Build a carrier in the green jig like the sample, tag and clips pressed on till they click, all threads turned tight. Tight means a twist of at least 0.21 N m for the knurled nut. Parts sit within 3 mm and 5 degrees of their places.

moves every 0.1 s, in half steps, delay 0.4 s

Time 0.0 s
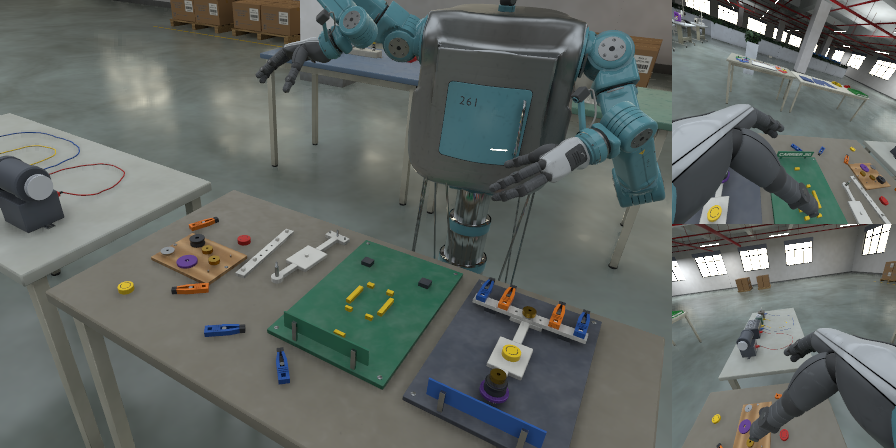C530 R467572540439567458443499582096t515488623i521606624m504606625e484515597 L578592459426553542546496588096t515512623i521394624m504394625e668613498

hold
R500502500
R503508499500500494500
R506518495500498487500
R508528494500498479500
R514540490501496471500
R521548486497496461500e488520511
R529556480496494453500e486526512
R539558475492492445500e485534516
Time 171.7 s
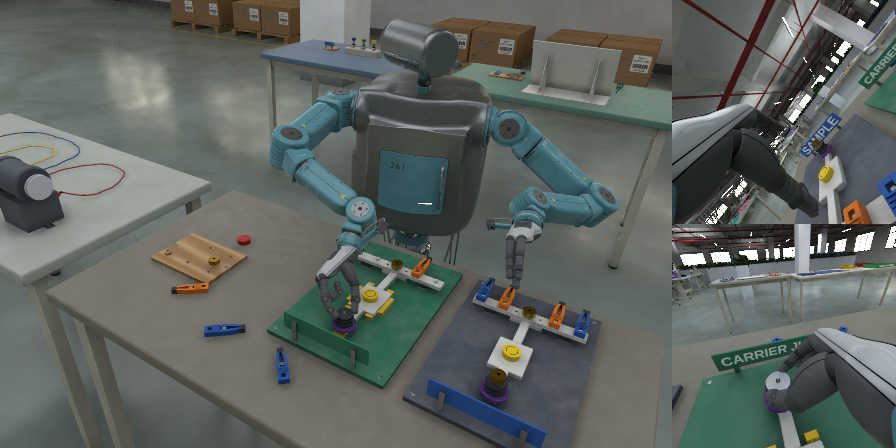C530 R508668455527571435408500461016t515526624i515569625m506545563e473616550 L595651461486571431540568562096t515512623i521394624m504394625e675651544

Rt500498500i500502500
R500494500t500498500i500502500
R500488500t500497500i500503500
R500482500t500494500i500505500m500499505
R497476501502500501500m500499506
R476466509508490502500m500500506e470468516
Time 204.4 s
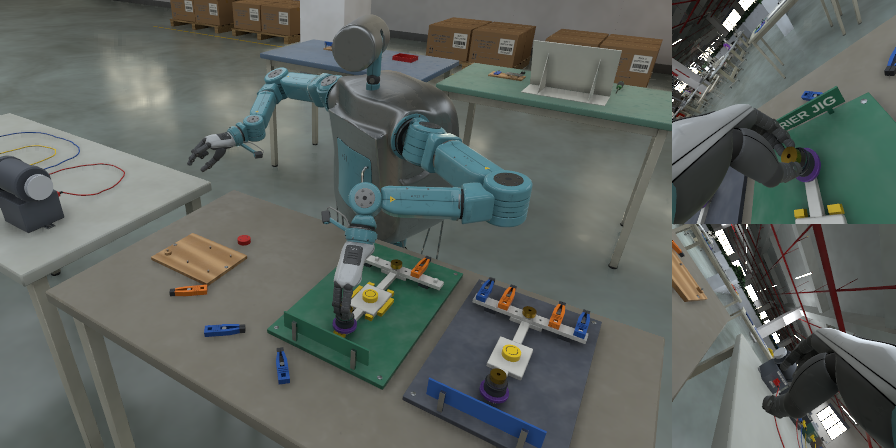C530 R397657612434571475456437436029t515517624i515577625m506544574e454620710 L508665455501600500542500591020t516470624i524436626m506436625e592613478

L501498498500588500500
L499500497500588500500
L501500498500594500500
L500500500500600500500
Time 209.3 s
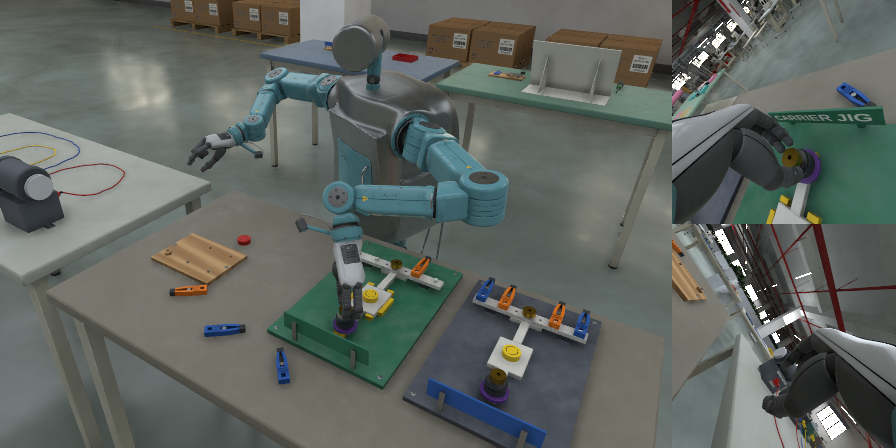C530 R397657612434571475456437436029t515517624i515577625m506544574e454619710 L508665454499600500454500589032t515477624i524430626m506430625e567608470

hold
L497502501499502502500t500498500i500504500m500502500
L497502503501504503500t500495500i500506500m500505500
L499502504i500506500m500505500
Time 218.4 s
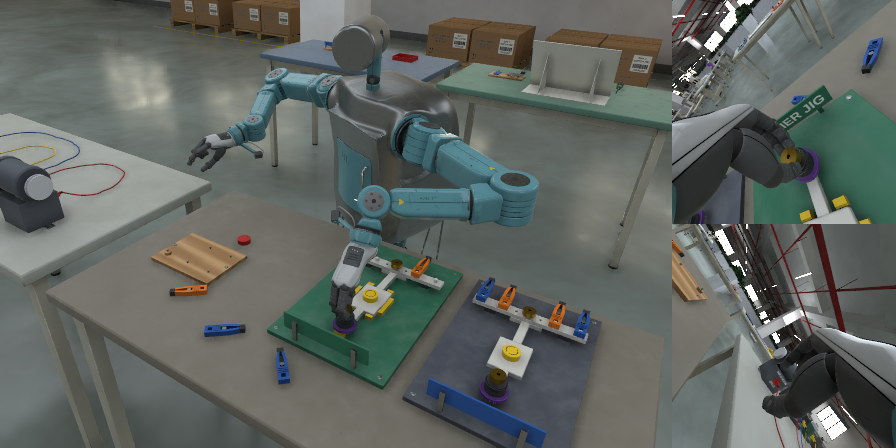C530 R397657612434571475456437436029t515517624i515577625m506544574e454620710 L508665455501600500558499582019t516471624i524437625m506436624e595614480

L501498498499590502500
L499500497500594500500
L499500497500598500500
L499500497500604500500
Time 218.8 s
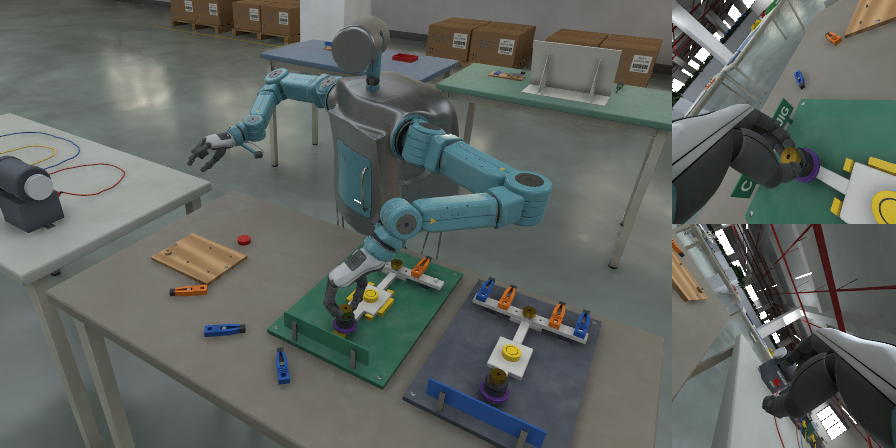C530 R397657612434571475456437436029t515517624i515577625m506544574e454620710 L509665455500600500596500527019t516471624i524437625m506436625e600615483

L498500499498608499500
L498500499498610499500e401474463
L498500499500612500500
L498500499500612500500
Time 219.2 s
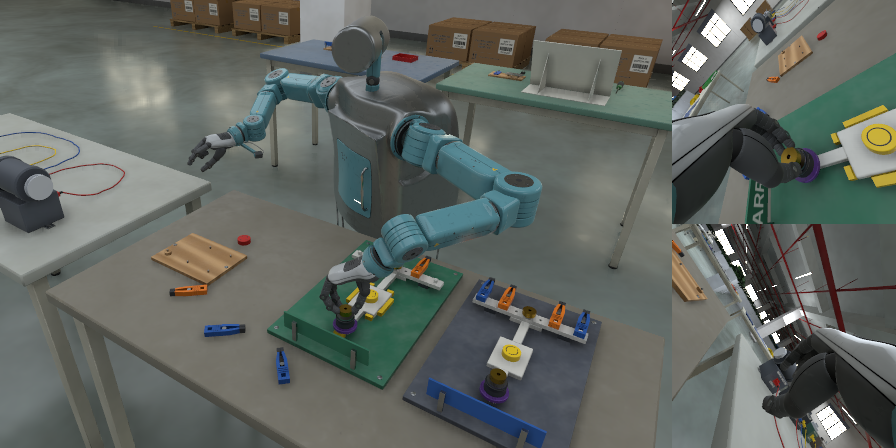C530 R397657612434571475456437436029t515517624i515577625m506544574e454620710 L509665454500600500591500458019t516471624i524437625m506436625e590613477

L497500501499612497500e393482488
L497500501499612497500
L498500499499612497500
L499500502499610497500
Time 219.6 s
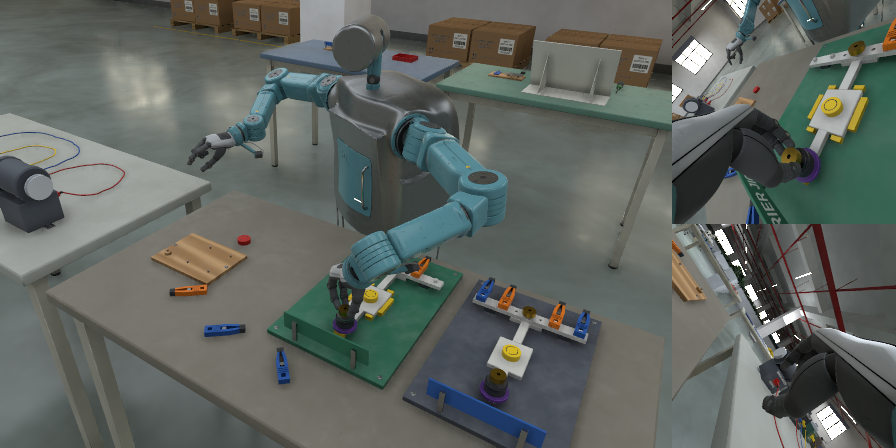C530 R397657612434571475456437436029t515517624i515577625m506544574e454620710 L508665454499600500532501405019t516471624i524437625m506436625e568609471

L499500502496608499500e456484505
L499500502499576497500
L500498500499532497500
L501500498499508497500
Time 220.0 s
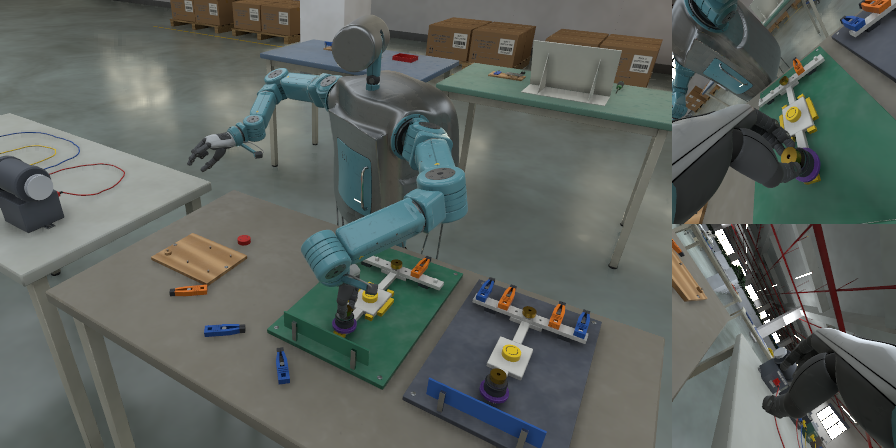C530 R397657612434571475456437436029t515517624i515577625m506544574e454620710 L508665454499600501454500411019t516471624i524437625m506436625e551607470

hold
hold
L503500499t500489497i499506498m500505498
L503498497498490499500t500496499i499502499m500502499
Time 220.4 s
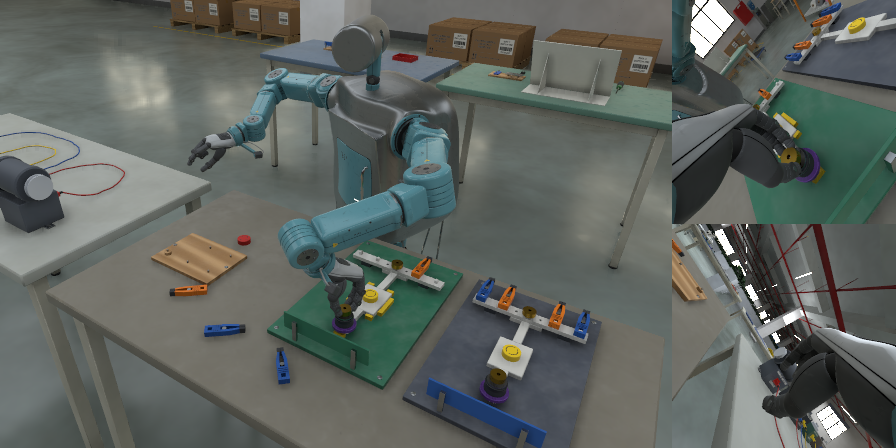C530 R397657612434571475456437436029t515517624i515577625m506544574e454620710 L508665454500600501427500432019t515471624i524437625m506436625e548605471

L503498497498454499500t500501500i500499500m500499500
L501500498500416500500i500499500m500499500
L501500498499396502500t501502500i500498500m500499500
L501500498499390502500t501503500i500497500m500499500e568504496
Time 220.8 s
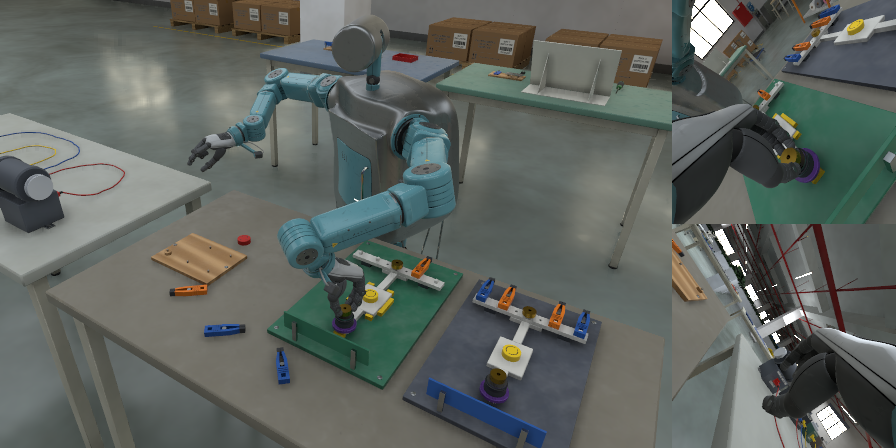C530 R397657612434571475456437436029t515517624i515577625m506544574e454620710 L508665454500600500429500430020t515471624i524437625m506435625e548605471

L500500500500390500500t500504500i500496500m500498499
L500500500500390500500i500497500m500497499
L502500501501390503500
L503498499499390502500t500501500i500498500m500499500
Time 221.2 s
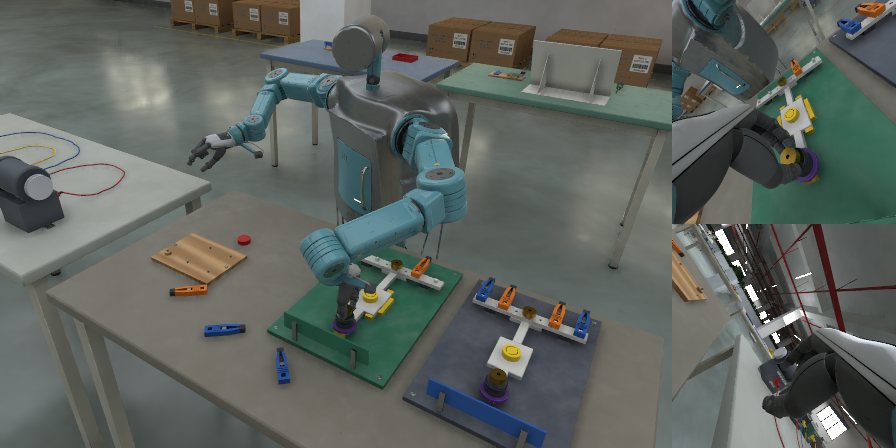C530 R397657612434571475456437436029t515517624i515577625m506544574e454620710 L509665454500600499490499400025t515473624i524434625m506432625e558607470

L502498501499390502500
L501500503499392502500
L501500503499396502500t500501500
L499500502499398502500e566520537
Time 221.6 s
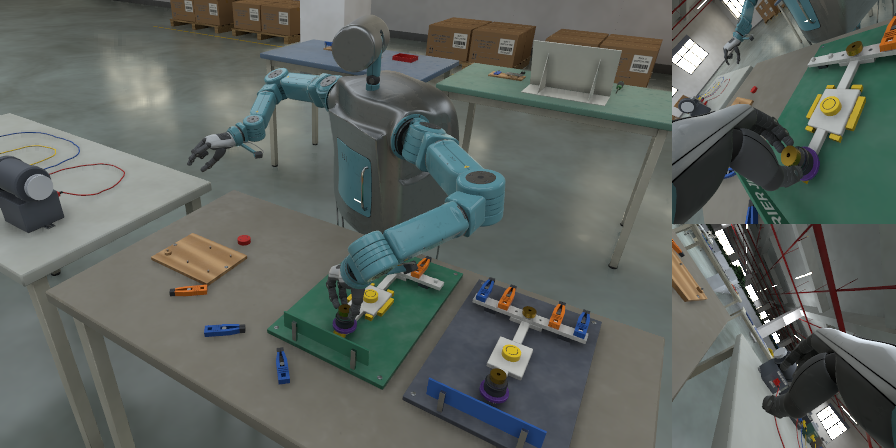C530 R397657612434571475456437436029t515517624i515577625m506544574e454620710 L509665453501600499566499425031t515476624i524431625m506429625e579610473

L499500502499404502500
L499498502501410503500
Re501500498 L499498502501410503500e515506511
L500500500499410502500
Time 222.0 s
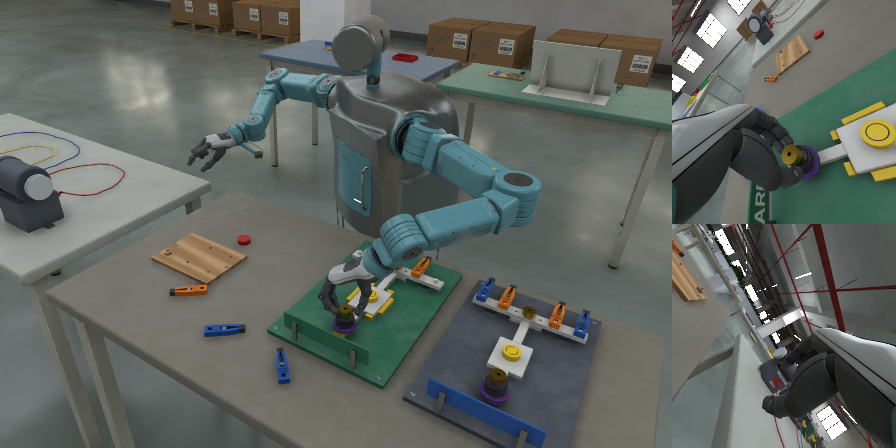C530 R397657612434571475456437436029t515517624i515577625m506544574e454620710 L509665454502600499600498492032t515476624i524430625m506430625e596614480

L498500499499408502500
L498502499500400500500
L498500499500394500500
L499498497499390502500
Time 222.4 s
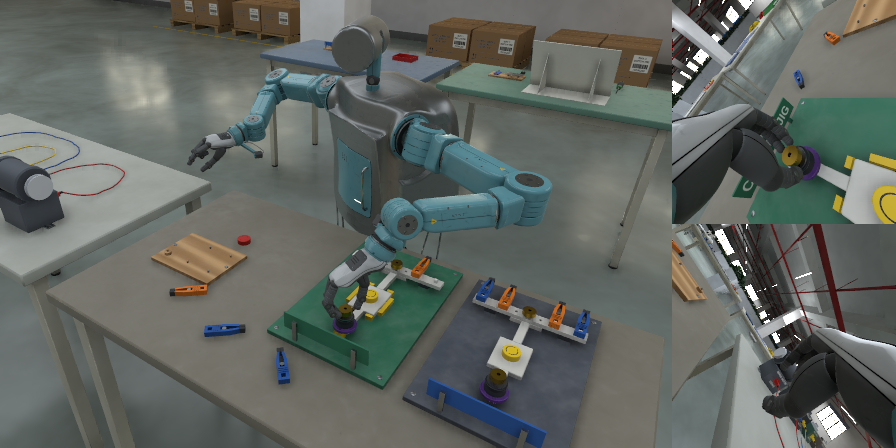C530 R397657612434571475456437436029t515517624i515577625m506544574e454620710 L509665454501600500583500555032t515476624i524430625m506430625e600615483

L499500497499388502500
L498502499500388500500
L498502499501390498500e393476473
L500500500501390498500
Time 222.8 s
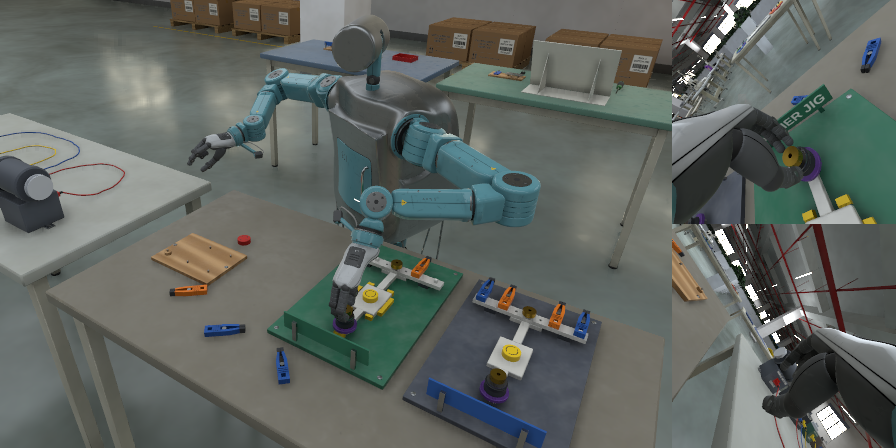C530 R397657612434571475456437436029t515517624i515577625m506544574e454620710 L509665454500600500523500597032t515477624i524430625m506430625e588612476

L500498500501394498500
L499500502501430498500
L497500501501472498500
L500500500
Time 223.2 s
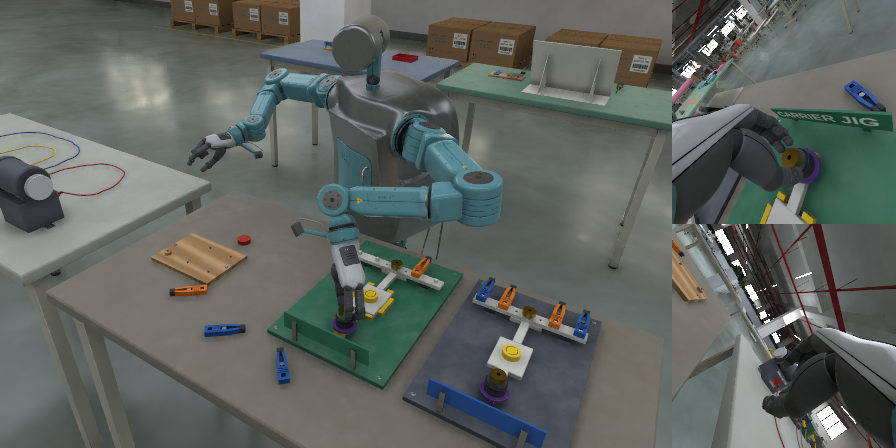C530 R397657612434571475456437436029t515517624i515577625m506544574e454620710 L508665454499600500445500583032t515477624i524430625m506430625e567608470

L500500500500500500500
Lt500499500i499502500m500501500
L499500502t500493500i499505500m500506500
L499500502499502502500t500491500m500509500
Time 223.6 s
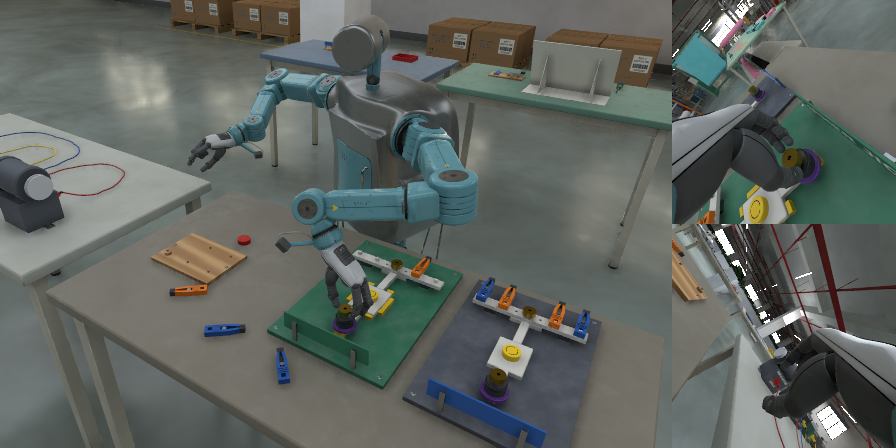C530 R397657612434571475456437436029t515517624i515577625m506544574e454620710 L508665454500600500421500562032t515477624i524430625m506430625e559608470

L499500502499504502500t500497500i500505500m500504500
Lt500503500i500505500
Lt500501500i501500500
L500502500500506500500t501489498i500503499m500505499
L500500500500540500500t502480494i499507497m499509497
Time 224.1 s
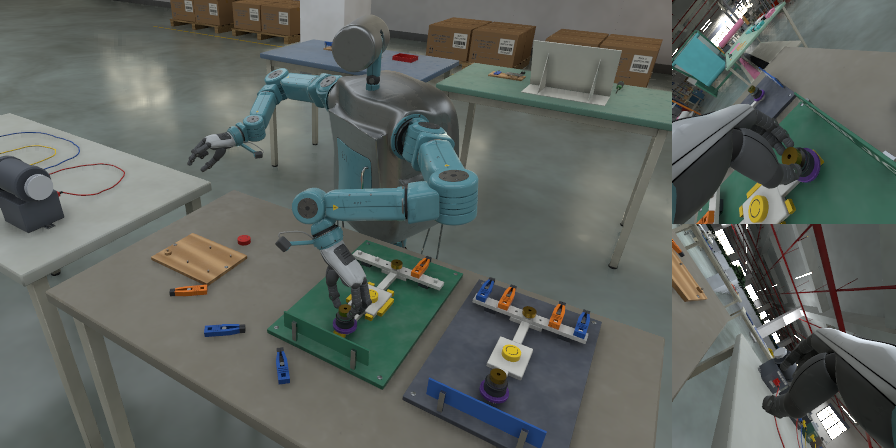C530 R397657612434571475456437436029t515517624i515577625m506544574e454620710 L508665454500600499422500563022t515472624i523434625m507435625e560608470

L502500501501580498500t501482495
L502500501500604500500t501481494i498509497m500509496
L502500501500610500500t501479493i498510497m500510496
L502500501500610500500t501476492i498512497m500511496
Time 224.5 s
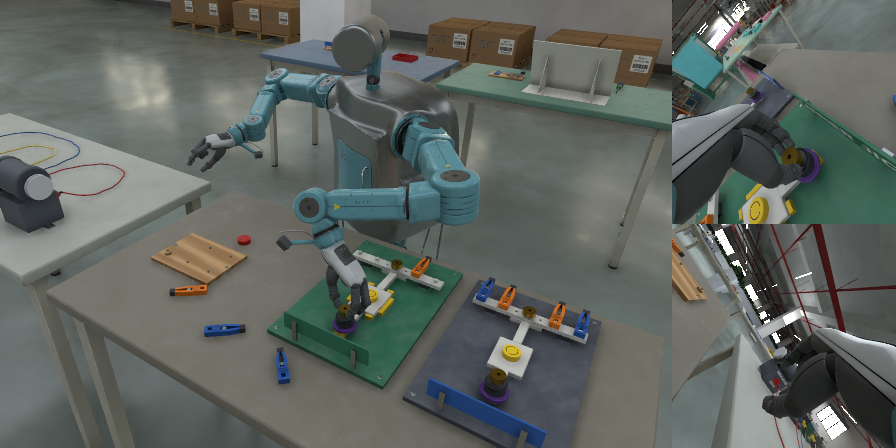C530 R397657612434571475456437436029t515517624i515577625m506544574e454620710 L508665454500600500431500572020t516471624i524436625m506436625e562608470

L500500500500610500500t501474490i498513496m499513495
L500500500500612500500e599522545
L503500499500612500500
L503500499499604502500
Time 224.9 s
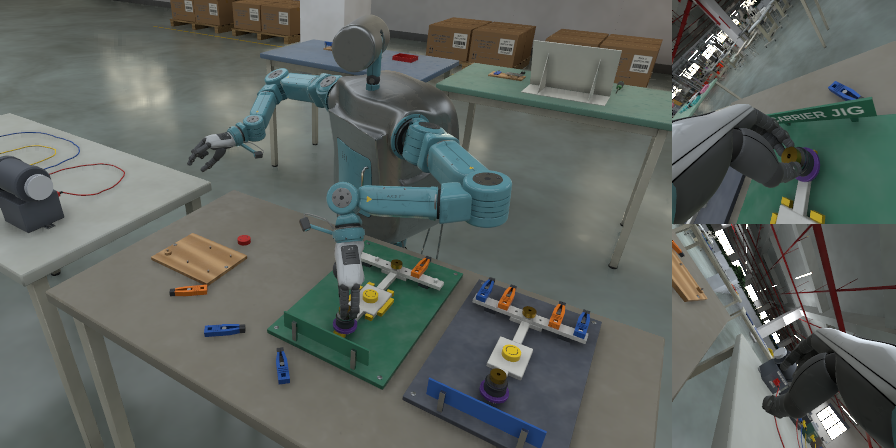C530 R397657612434571475456437436029t515517624i515577625m506544574e454620710 L508665455500600500501500600019t516470624i524436625m506436625e582611474

L503500499499594502500
L501500498502588501500
L499500497502588501500
L499500497499584502500
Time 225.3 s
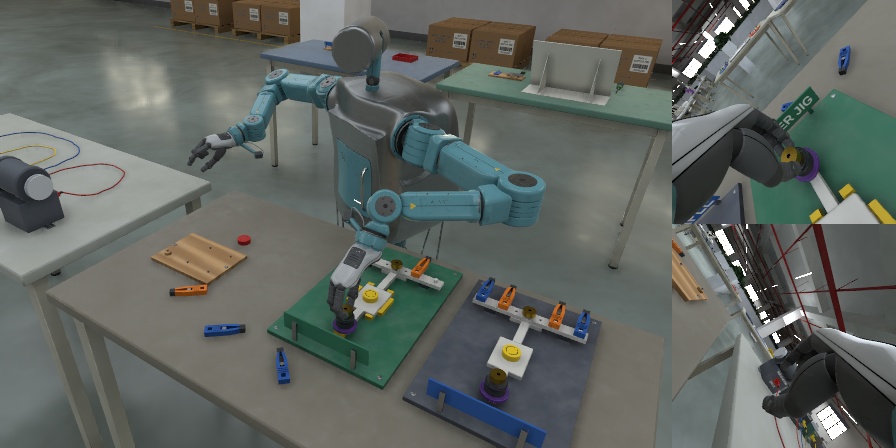C530 R397657612434571475456437436029t515517624i515577625m506544574e454620710 L509665455501600499573500568018t516470624i523436625m505436625e599614482

L499498497499556502500
L499498497500524500500t500475490m500513494
Lt499477492i499512496m500512495
Lt499476491
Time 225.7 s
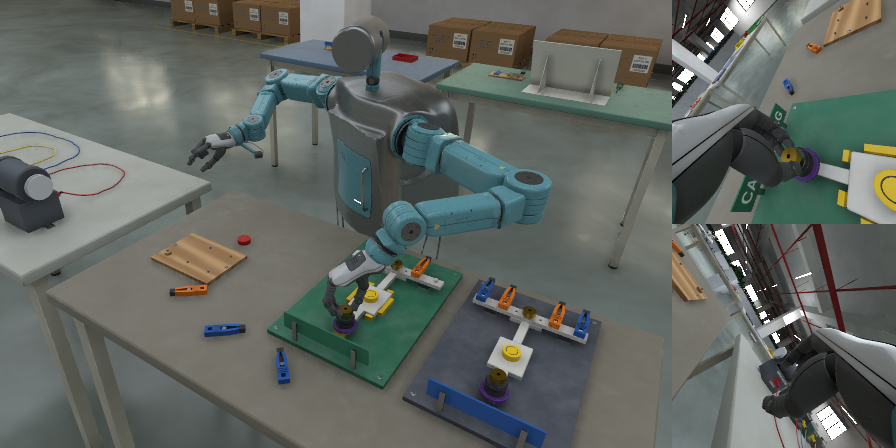C530 R397657612434571475456437436029t515517624i515577625m506544574e454620710 L509665454500600499599500511018t516470624i523436625m505436625e599614482

L500498500500504500500
L503500499500534500500t500475490i498512496m500513494
L503500499501572498500
L503500499501596498500
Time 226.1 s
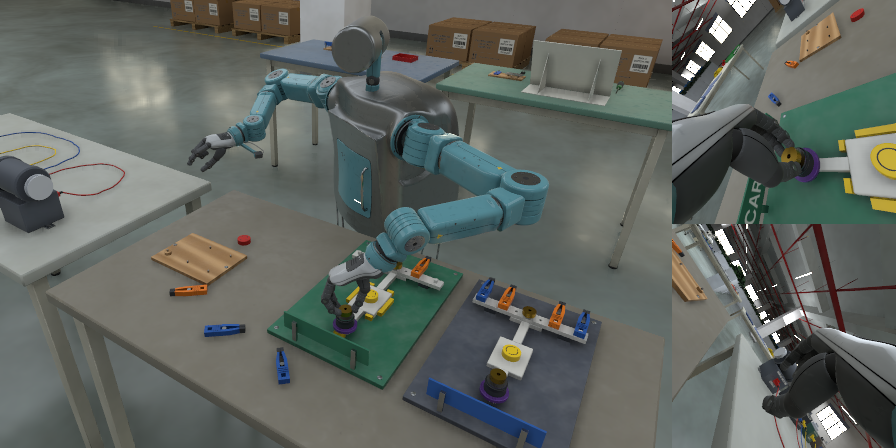C530 R397657612434571475456437436029t515517624i515577625m506544574e454620710 L509665454500600500600500501019t515470624i524436625m506436625e598614481

L501498498500600500500
L500498500500570500500
L500498500500530500500
hold
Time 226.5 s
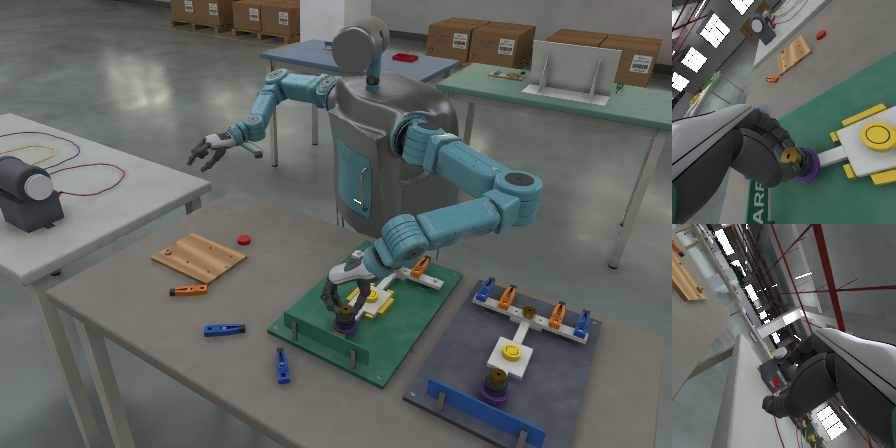C530 R397657612434571475456437436029t515517624i515577625m506544574e454620710 L509665454500600500591500458018t515470624i524436625m506436625e590613477

hold
L500500500498536499500
L500502500498572499500
L498502499499586497500
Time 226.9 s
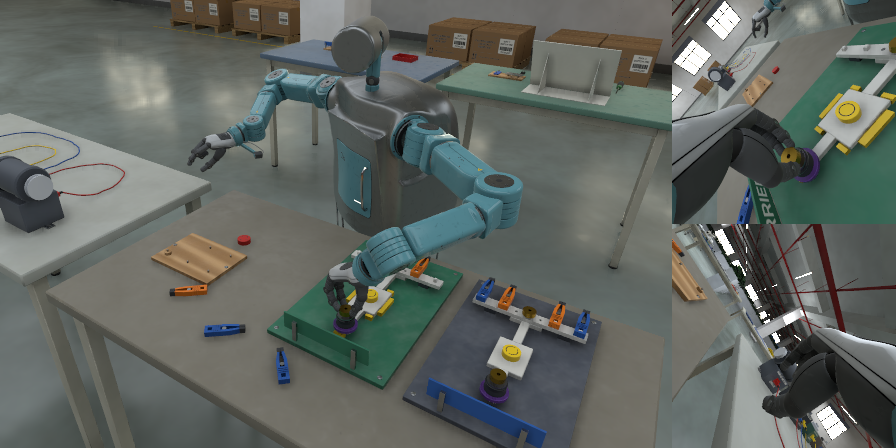C530 R397657612434571475456437436029t515517624i515577625m506544574e454620710 L509665454500600501573501432018t515470624i524436625m506436625e582612474

L500500500501580498500
L500498500500550500500
hold
L502500501498504499500
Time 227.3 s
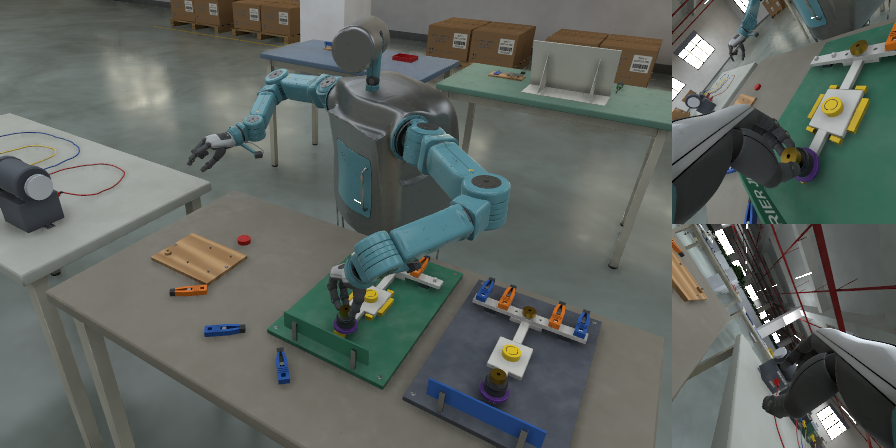C530 R397657612434571475456437436029t515517624i515577625m506544574e454620710 L509665454500600500539500408019t515470624i524436625m506436625e571611471

L502500501
Lt501481494i498510497m500510496
Lt500493498i499503499m500503499
L503500499t500501500i500499500m500499500
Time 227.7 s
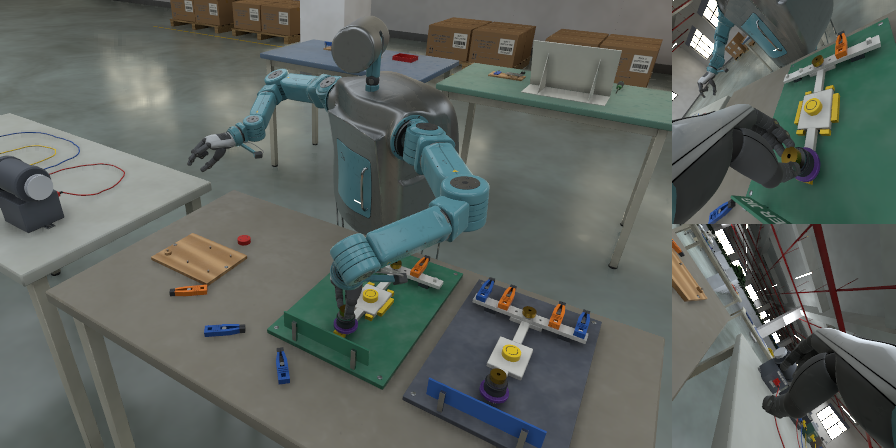C530 R397657612434571475456437436029t515517624i515577625m506544574e454620710 L509665454500600500518500402018t515470624i524436625m506437625e565611470

L503500499500498500500t500501500i500499500m500498500
L503500499500490500500t500502500i500498500m500498500
L503500499500452500500t500502500i500498500m500498500
L503500499500410500500t500505500i500496500m500496500
L502500501500386500500t501504500i500496500m500495500
L502498501500382500500i500498500m500496500
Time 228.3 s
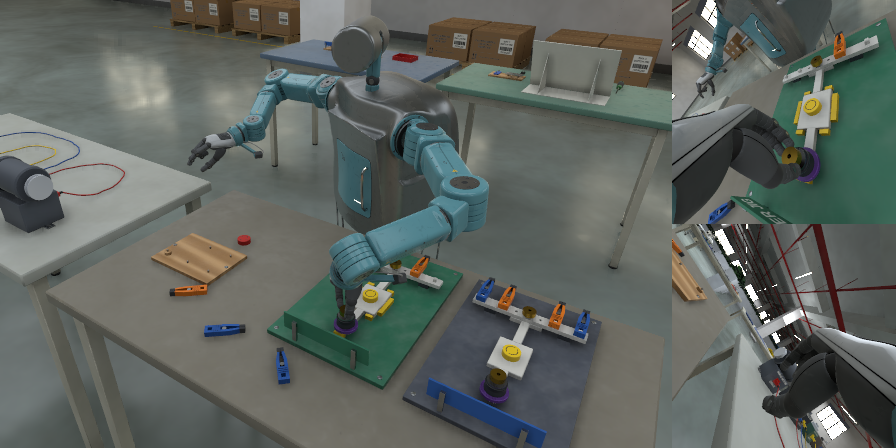C530 R397657612434571475456437436029t515517624i515577625m506544574e454620710 L509665454500600500519500402023t514472624i524434625m506435625e566611470

L500498500499384502500
Re500500500 L499498502499392504500m501500500e584508541
L499496502501426504500m500501500
hold
